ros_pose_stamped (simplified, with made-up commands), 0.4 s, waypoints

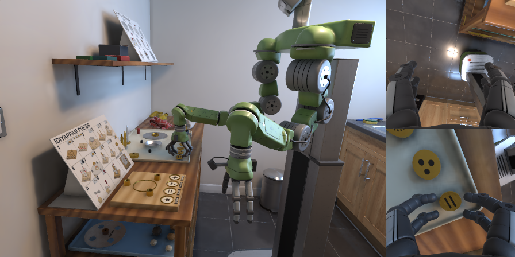R 498 -256 875, -1 1 -100, -85 53 1, 46, tips 18 -31 130, 18 30 131, -18 30 131, -18 -30 131. L 357 392 987, 0 0 -100, 0 -100 0, 126, tips 18 74 147, 18 -74 147, -18 -74 147, -18 74 147. Base. Camera 552 999 1378, -10 -96 -26, -100 9 4
right_pose: {position: {x: 0.4979, y: -0.2555, z: 0.8746}, orientation: {x: 0.486, y: -0.874, z: -0.005, w: 0.001}}
right_gripper: {position: 0.0455}
right_thumb: {thumb_x: 0.0184, thumb_y: -0.0311, thumb_z: 0.1304}
right_index: {index_x: 0.0184, index_y: 0.0304, index_z: 0.1308}
right_middle: {middle_x: -0.0184, middle_y: 0.0304, middle_z: 0.1308}
right_ring: {ring_x: -0.0184, ring_y: -0.0304, ring_z: 0.1308}
left_pose: {position: {x: 0.3566, y: 0.3918, z: 0.9873}, orientation: {x: -1.000, y: 0.000, z: 0.000, w: 0.000}}
left_gripper: {position: 0.1261}
left_thumb: {thumb_x: 0.0184, thumb_y: 0.0740, thumb_z: 0.1466}
left_index: {index_x: 0.0184, index_y: -0.0741, index_z: 0.1465}
left_middle: {middle_x: -0.0184, middle_y: -0.0741, middle_z: 0.1465}
left_ring: {ring_x: -0.0184, ring_y: 0.0741, ring_z: 0.1465}
base: {forward: 0.0000, left: 0.0000, turn_left: 0.000}

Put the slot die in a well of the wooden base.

right_pose: {position: {x: 0.4981, y: -0.2562, z: 0.8637}, orientation: {x: 0.486, y: -0.874, z: -0.004, w: 0.000}}
right_gripper: {position: 0.0456}
right_thumb: {thumb_x: 0.0184, thumb_y: -0.0310, thumb_z: 0.1305}
right_index: {index_x: 0.0184, index_y: 0.0309, index_z: 0.1305}
right_middle: {middle_x: -0.0184, middle_y: 0.0309, middle_z: 0.1305}
right_ring: {ring_x: -0.0184, ring_y: -0.0308, ring_z: 0.1305}
left_pose: {position: {x: 0.3565, y: 0.3917, z: 0.9874}, orientation: {x: -1.000, y: 0.000, z: 0.000, w: 0.000}}
